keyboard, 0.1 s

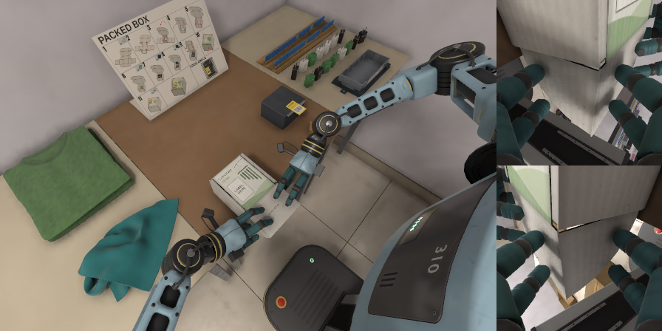R 92 590 245, -47 57 -67, 32 82 47, 58, tips 18 -38 131, 19 37 132, -19 36 131, -19 -37 131. L 10 590 164, 67 57 47, 47 -82 33, 60, tips 19 38 131, 19 -38 131, -19 -37 131, -19 37 131. Base. Camera 654, -2 86 51, 100 2 0

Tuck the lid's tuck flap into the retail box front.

R> x4 L> x17
